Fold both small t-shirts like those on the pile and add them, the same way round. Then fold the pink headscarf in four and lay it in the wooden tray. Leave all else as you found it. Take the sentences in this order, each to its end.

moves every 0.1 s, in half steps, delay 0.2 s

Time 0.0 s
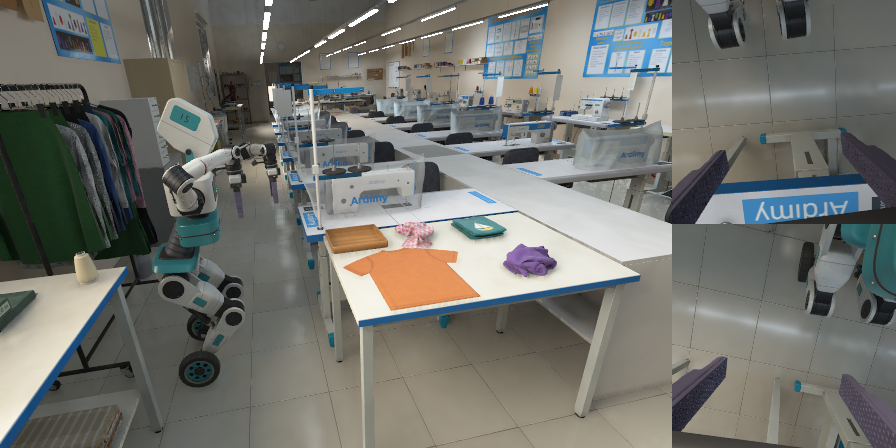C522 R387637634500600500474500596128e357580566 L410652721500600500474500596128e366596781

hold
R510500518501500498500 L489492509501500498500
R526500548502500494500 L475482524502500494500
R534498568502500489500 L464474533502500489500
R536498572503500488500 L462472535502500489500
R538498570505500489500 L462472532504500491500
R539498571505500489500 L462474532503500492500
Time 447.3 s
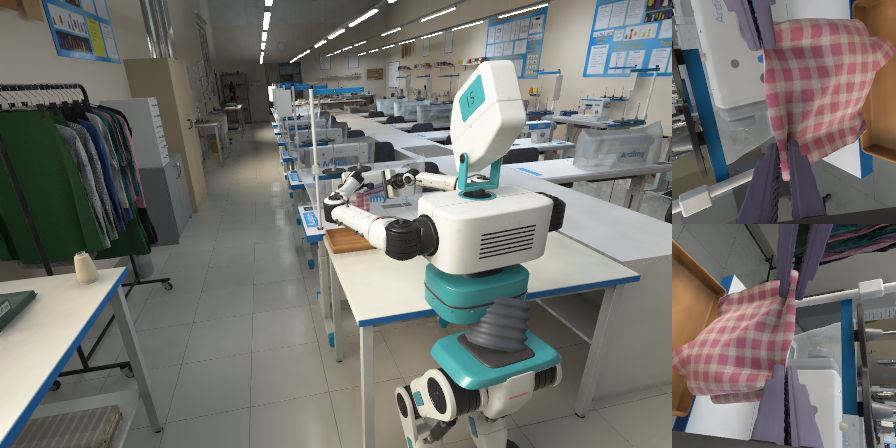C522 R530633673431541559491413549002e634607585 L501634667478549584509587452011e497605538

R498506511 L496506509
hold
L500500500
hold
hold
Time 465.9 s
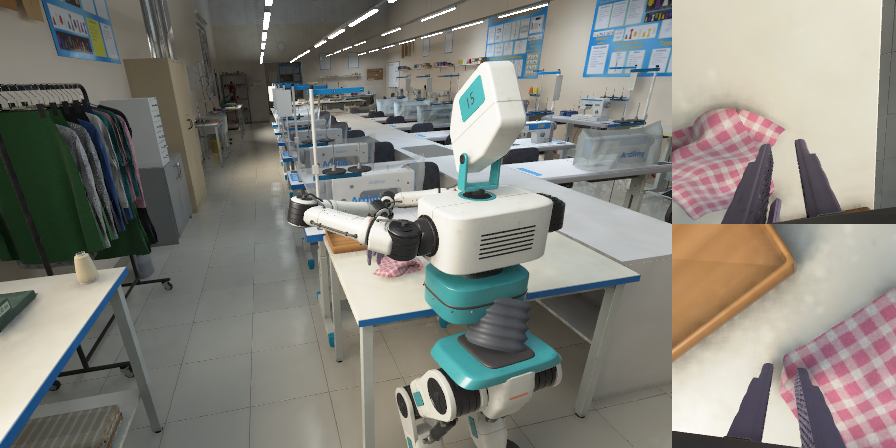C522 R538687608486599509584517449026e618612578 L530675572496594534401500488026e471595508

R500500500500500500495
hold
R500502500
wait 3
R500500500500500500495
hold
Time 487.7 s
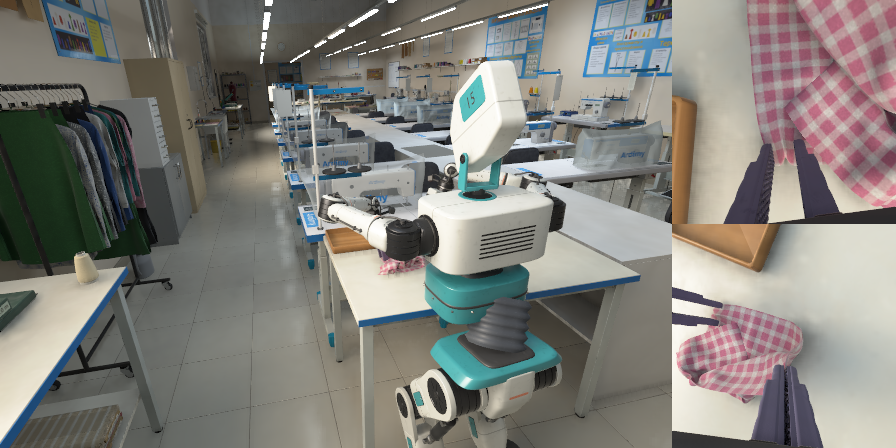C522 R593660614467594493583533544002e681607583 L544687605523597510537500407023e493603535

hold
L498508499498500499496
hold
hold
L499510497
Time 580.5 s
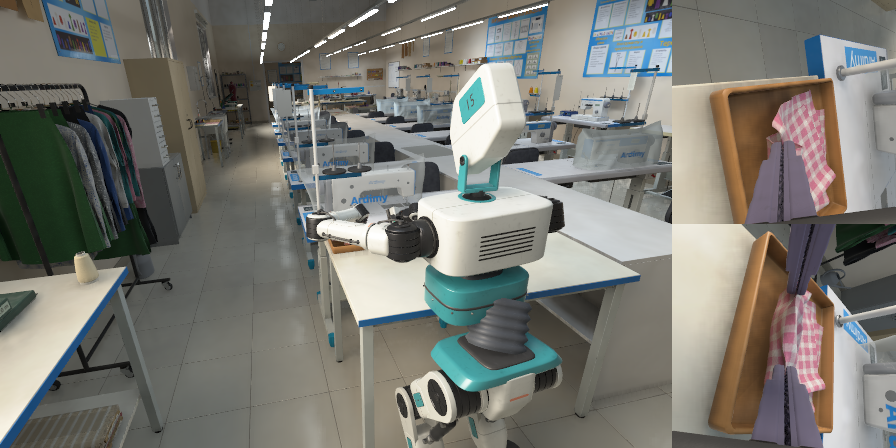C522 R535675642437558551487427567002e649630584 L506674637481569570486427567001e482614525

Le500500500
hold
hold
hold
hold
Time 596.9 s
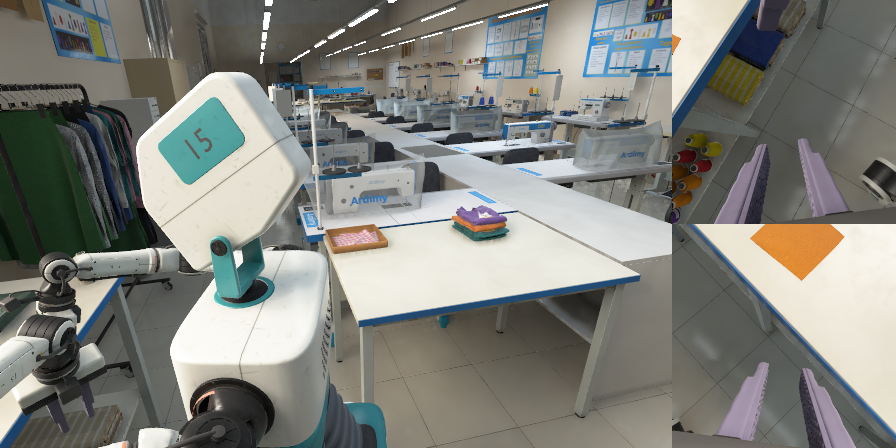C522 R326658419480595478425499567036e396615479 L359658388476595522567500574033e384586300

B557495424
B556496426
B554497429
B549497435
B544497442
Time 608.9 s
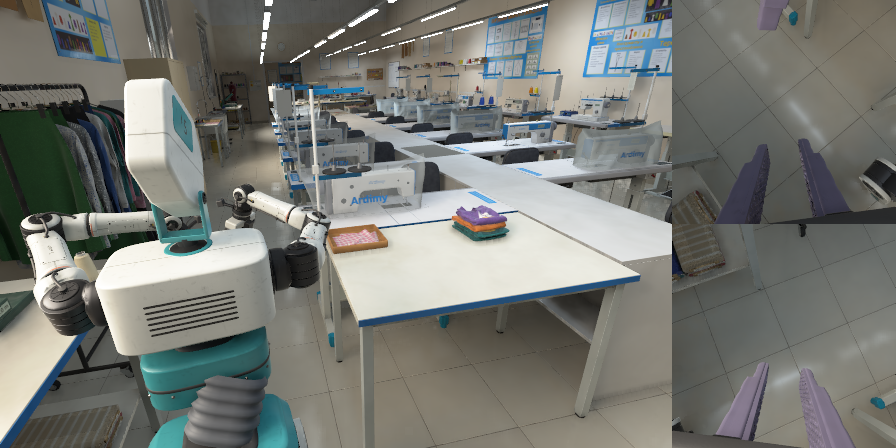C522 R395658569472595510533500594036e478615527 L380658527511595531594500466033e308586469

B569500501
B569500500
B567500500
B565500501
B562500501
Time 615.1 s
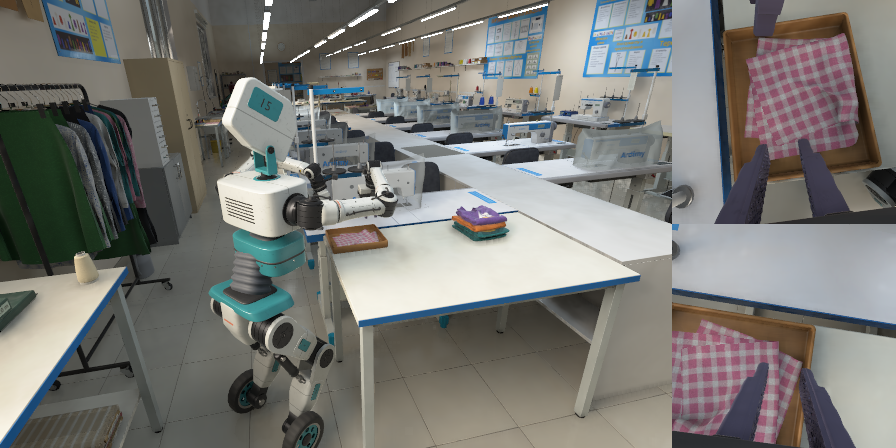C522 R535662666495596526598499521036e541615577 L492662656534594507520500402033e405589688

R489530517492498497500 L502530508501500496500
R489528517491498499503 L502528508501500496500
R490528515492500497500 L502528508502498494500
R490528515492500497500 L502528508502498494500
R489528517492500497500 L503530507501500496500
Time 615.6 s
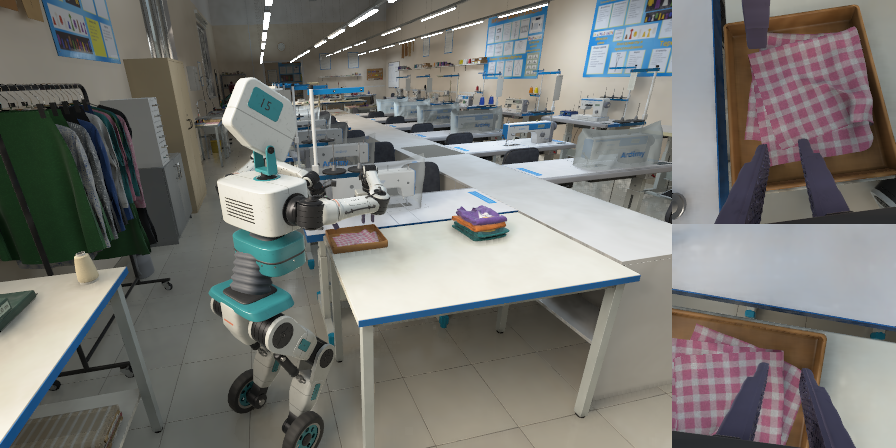C522 R531671671496599516598500522036e534616586 L493671658538592508521500402033e403594690

R490526515492500497500 L503526507501500496500
R494516508 L499516504
hold
R500500500
hold
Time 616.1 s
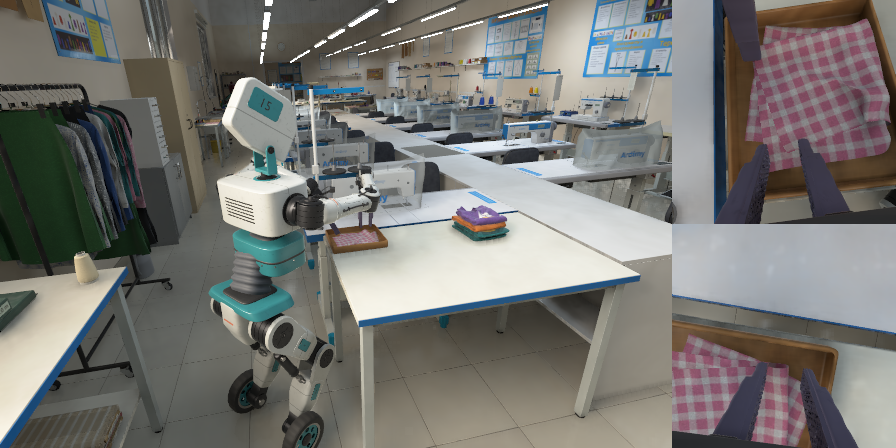C522 R529678675498600510598500522039e527616593 L493678660542590509522500402033e402599691

R500502500 L500502500
R500508500 L502506501
R501514503 L502514501
R499518504 L500516500
R499518502 L500516500e499502502
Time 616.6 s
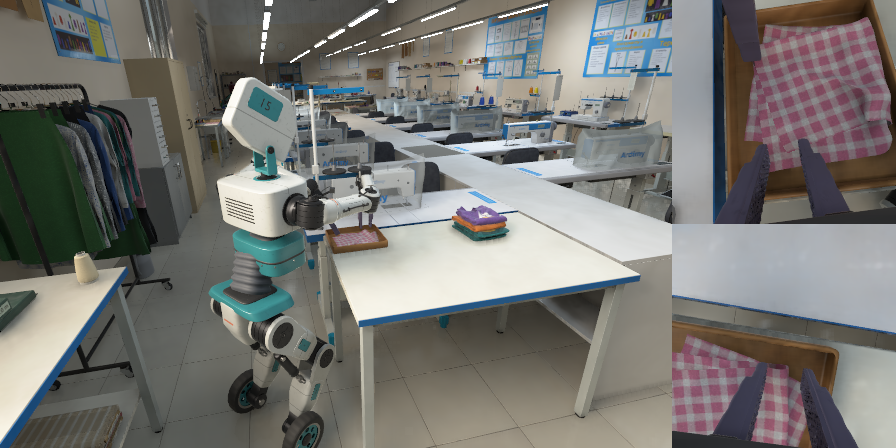C522 R529679675498599510598500522039e527617593 L494679660542590509521500402033e402599691

R500518500 L502516501e499502502
R502518501 L502516501e502506501
R501518503499500502500 L500516500
R499516502 L500514500
R499510502 L500510500498500499500
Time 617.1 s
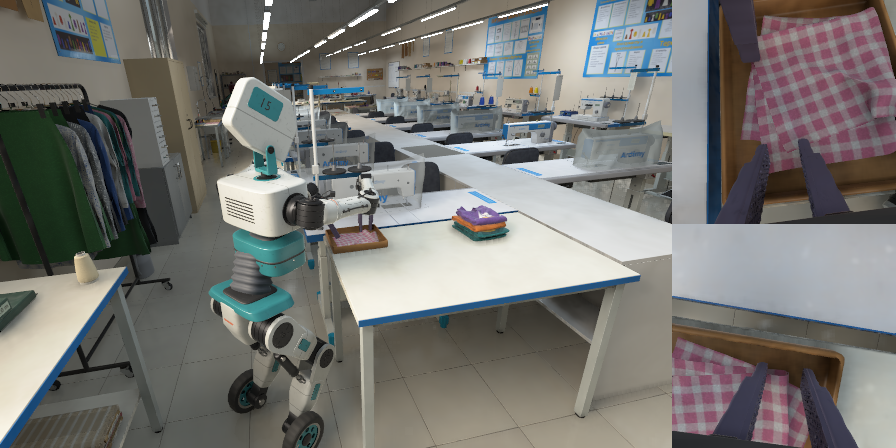C522 R529684675498600510598500521039e526619594 L494683661542590509521500402033e403601691

hold
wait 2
L500500500
R500502500
R500506500 L500502500
R500508500 L500504500
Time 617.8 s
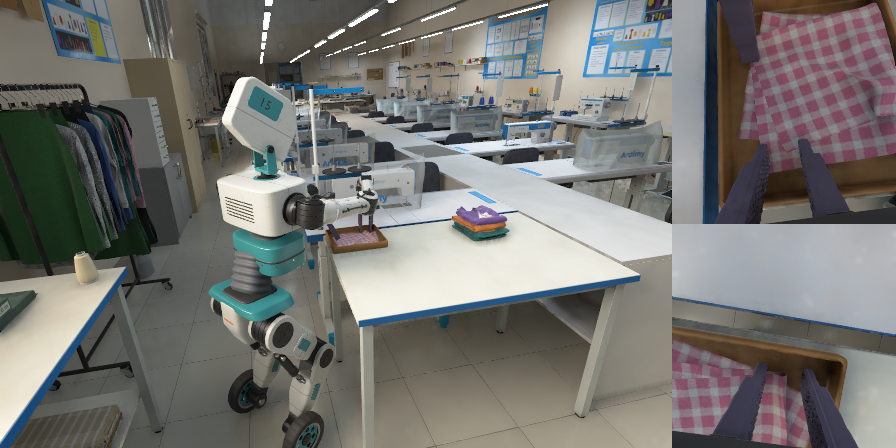C522 R529686676497600510598501522039e525619594 L494685661543590509522499402033e403602691

R500508500 L500504500500500500497
R500510500 L500504500
hold
L500506500
R500508500
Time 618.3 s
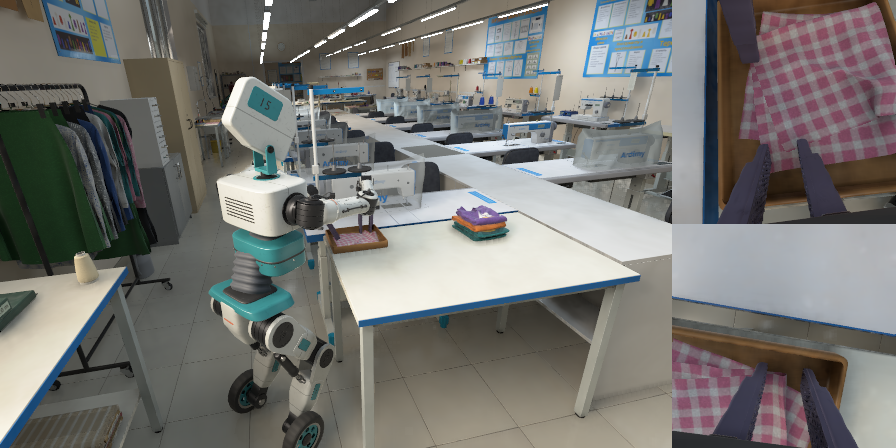C522 R529686676497599510598501522039e525619594 L494685661543590509522499402031e403603691

hold
R500508500500500500494 L500506500500500500495
hold
L499504502
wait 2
L500506500
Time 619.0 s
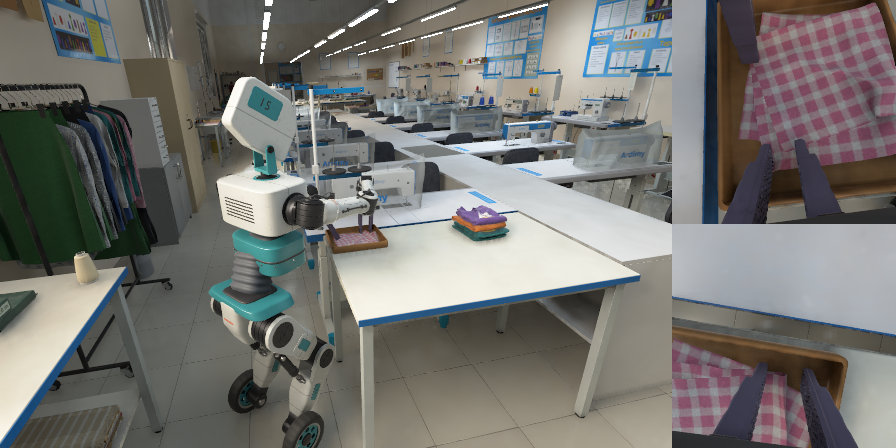C522 R529686676497599510598501522039e525620594 L494685661543590509521500402026e403603691

R503510499499500497495 L500506500499500502496
R500510500
R498510499500502500494 L499506502500500500490
R497508498500502500500 L499506502502498501490
R497510498501500498491 L500506500501498503497
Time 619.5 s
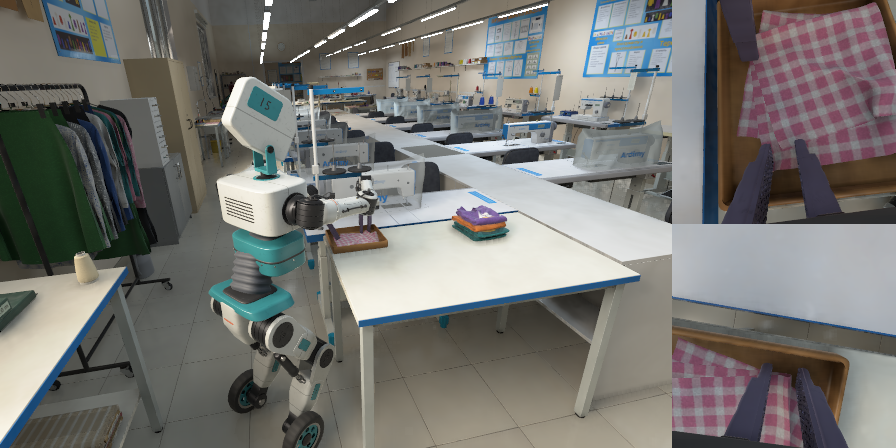C522 R528686676497600510598500522028e525620594 L494685661543590509521499402026e403603691

R497510498 L500506500499500502500
R497510498498500499496 L500506500500500500492
R494510498 L497506501500500500492
R494510498500500500496 L497506501499500502497
R492508497
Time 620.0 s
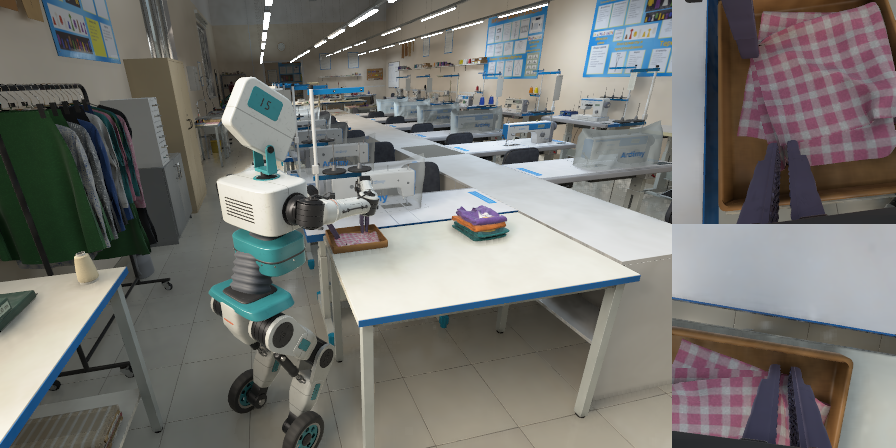C522 R527686675498599510598500521010e525620594 L494685661543590510522500402006e403603691

R492510497499500502495
R494510498
R492510497 L500504500
R492508497 L500506500500500500490
R493508496
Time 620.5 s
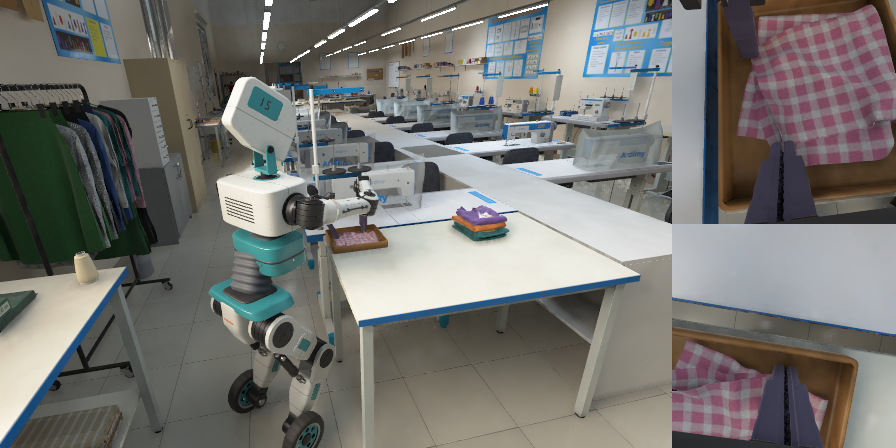C522 R526686675498599510598500521002e526620593 L494685661543590509522500402002e403603691

R495510497
hold
R498508499
L499506502499500502500
hold
hold
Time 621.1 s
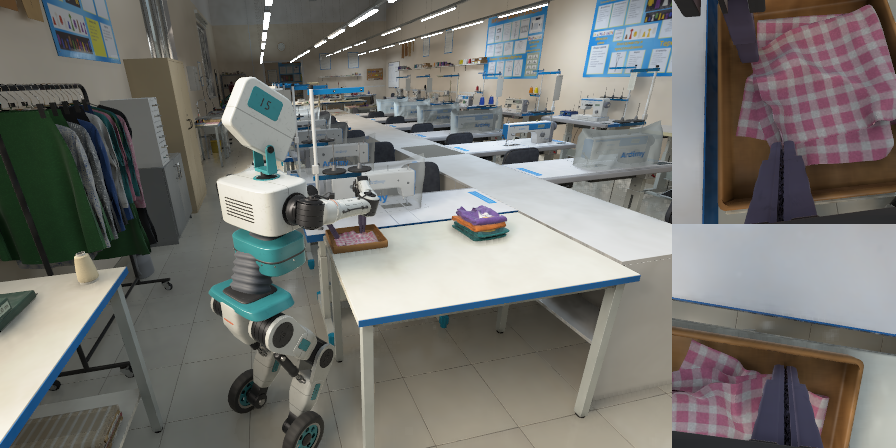C522 R525686675498599510598500521002e526620593 L494685661543590509522500402002e403603691

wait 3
R499498494 L501498498
R501490491 L502490497
R505480489500502500500 L503482495502502501500
R502476489 L502480494
R503478488498502499500 L502482494499502502500
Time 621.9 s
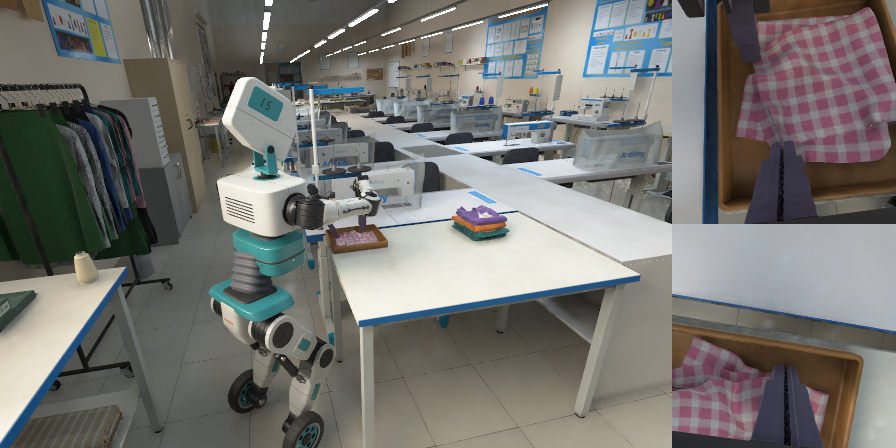C522 R525684674498600510598500521002e527620592 L494684660543590509522500402002e403602691

R505480489 L503484495499502502500
R505480489500502500500 L506484494500502500500
R504480486499504502500 L506484492500504500500
R504482486499504502500 L503486492
R504482486 L503486492500502500500
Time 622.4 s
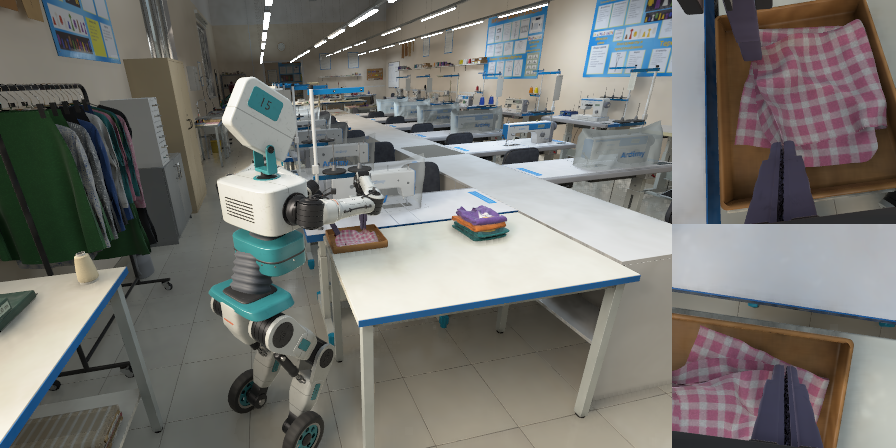C522 R526678670498600509598500519002e530618590 L495679658542590508519500402002e404600690

R507482486500502500500 L504486491500504500500
R507482486500504500500 L506486492
R505482484500504500500 L506486492500502500500
R505484484 L506488492500504500500
R504490491500502500500 L504494493
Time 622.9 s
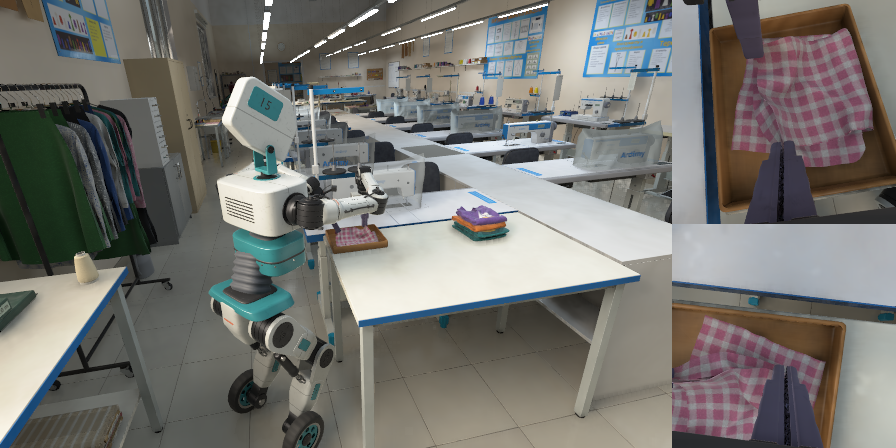C522 R528673666498600509599500516002e534616586 L496675656542590507516500401002e405598690

L501498498
hold
hold
hold
R501488491500502500500 L503492495500502500500
R505476482500504500500 L504484491500504500500
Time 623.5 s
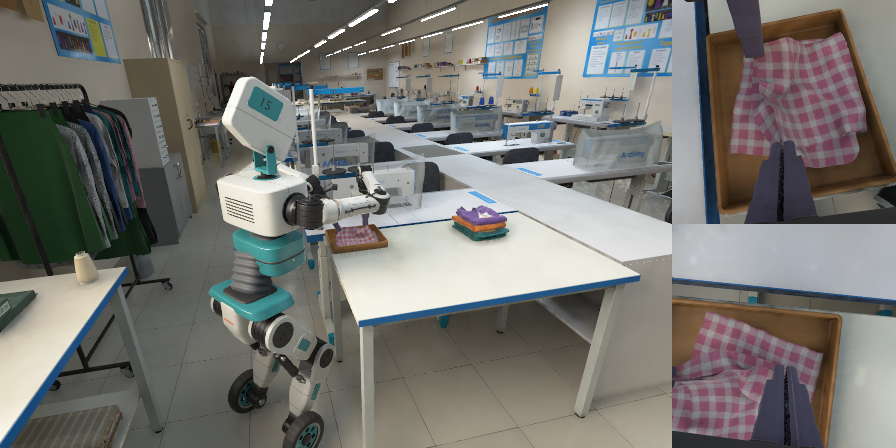C522 R528671665498600510599500515002e535615584 L497673655542590506515500401002e406597690

R507472478500506500500 L503480488500506500500
R507476476500506500500 L504482486500506500500
R505476477500504500500 L506484487500506500500
R508476477500504500500 L506484487
R507478476499506502500 L506484487499504497500
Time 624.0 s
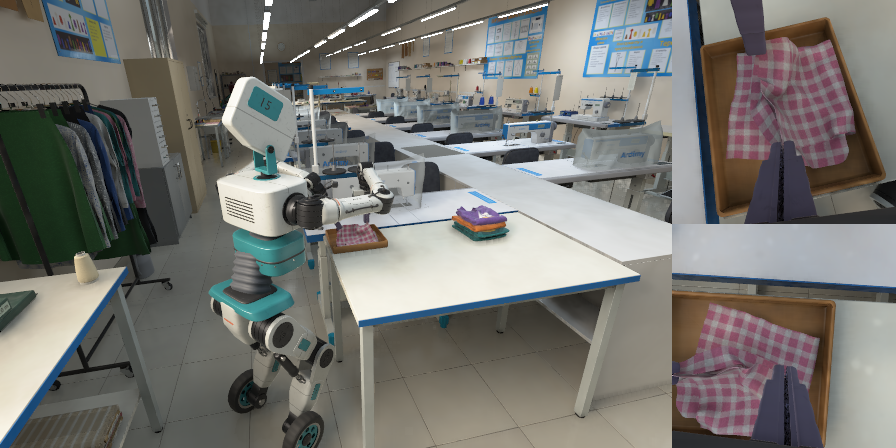C522 R529666660499599510599500511002e538614580 L497669652543590505511500401002e406595689

R508478474499506502500 L504484486499506497500
R509478472498506499500 L504484486500508500500
R508478469498506499500 L505484484500506500500
R509480468500506500500 L507484483500506500500e510486492
R510480466500506500500 L506486480500506500500
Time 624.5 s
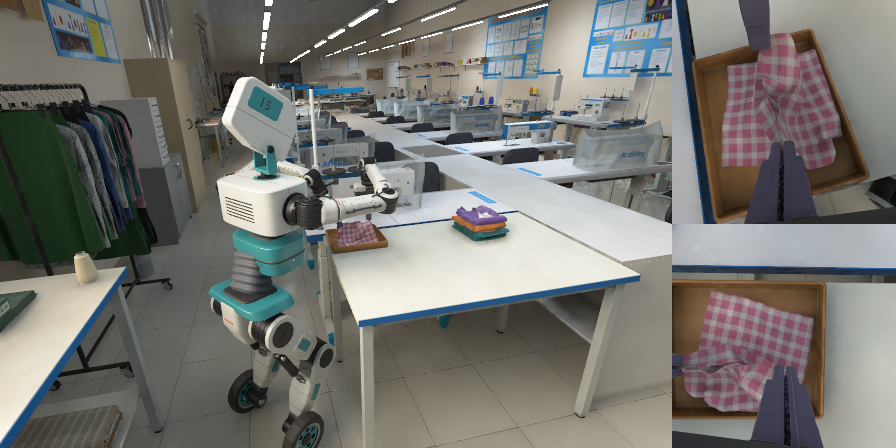C522 R532659652500600510600500505002e542611575 L499665648544590502505500400002e408593688

R510482471499506502500 L507488483500506500500
R509488479499506502500e508488484 L505490489500506500500
R506500492498506499500e505486489 L504498498500506500500
R505512503e501488498 L504506505500506500500
R502524511500504500500 L501516513
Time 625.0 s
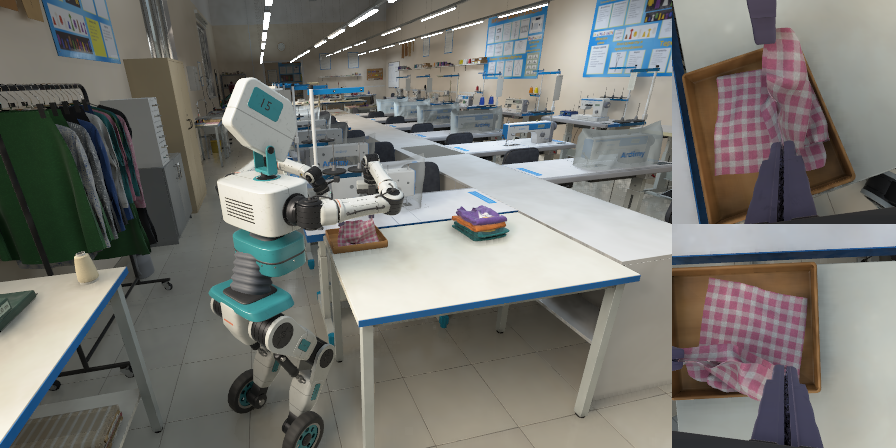C522 R534654645500600510600500500002e546610568 L501661644544590500500500400002e410590687

R502532516 L501522517500502500500
R502538518502504501500 L502524518500502500500
R501538520 L501524520500504500500
R500534522500502500500 L500522519
R500528522 L498518518
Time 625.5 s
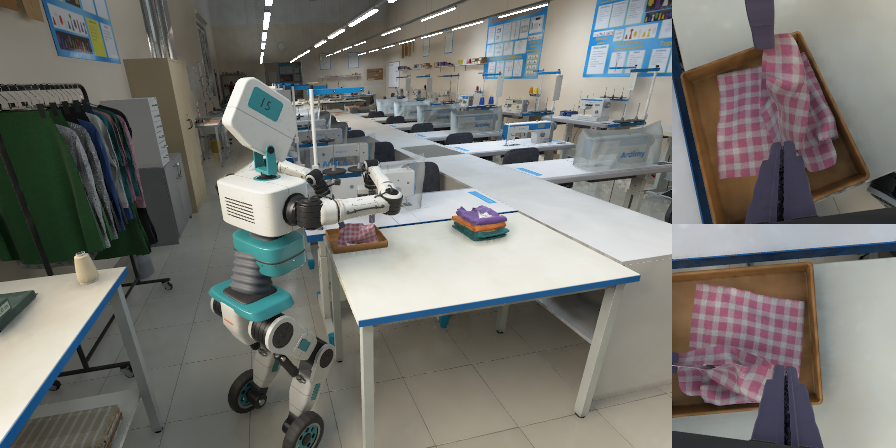C522 R535662649500600510600500496002e545611569 L501666648544590499497500400002e409593688

R500524522501502498500 L501516517
R499524523 L501518517500502500500
R500524526 L500518519
R500522529 L500516519
R500520529500502500500 L500516519
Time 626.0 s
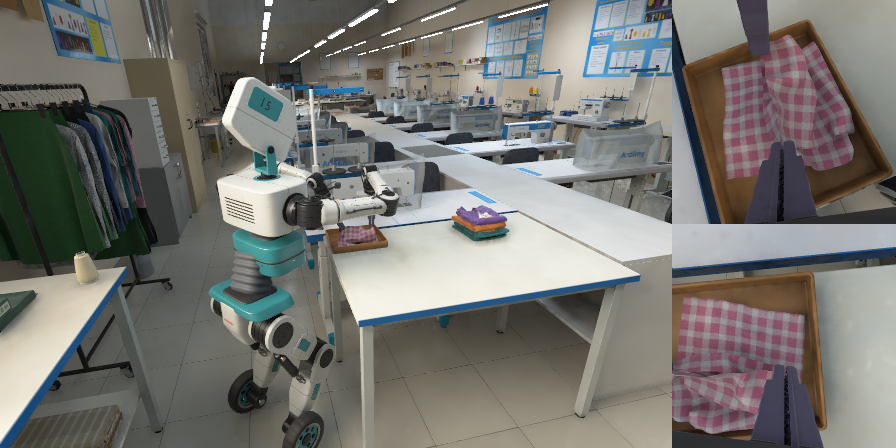C522 R535669654501600510600500495002e542614574 L501671653543590498495500400002e407597689

R498520528 L500516519500502500500
R498518528 L500516519
R500518529 L501514517
R499516531 L501512517
R499516531 L500512519
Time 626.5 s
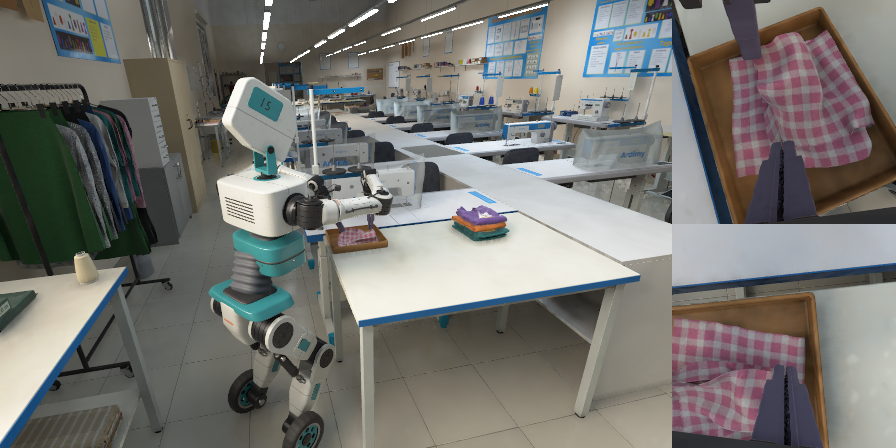C522 R535675663500600509600500494002e538615581 L501676658543590497494500400002e405600690

R499514531 L500512519
R500512529 L501512517
R500508519 L501508510
R500502507
hold
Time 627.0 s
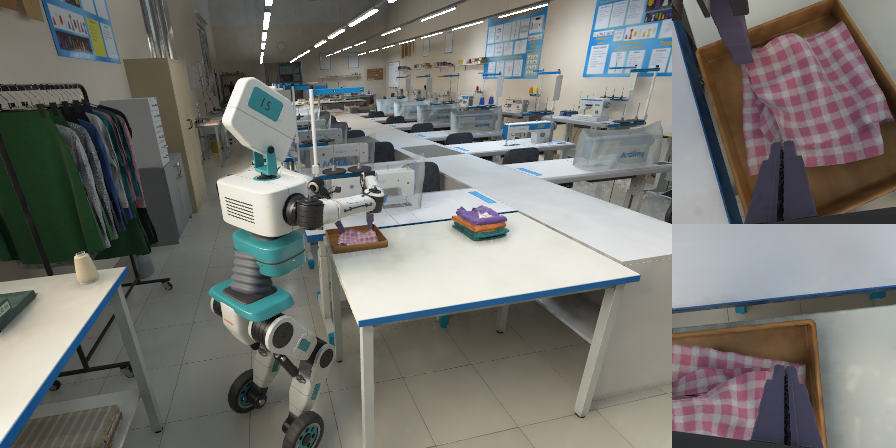C522 R534679671500600509600500494002e531616589 L501679663543590497494500400002e403602691

hold
R500514500 L500514500
R502526501500502500500 L500526500
R502526501 L502526501
R502518501 L502518501500500500510
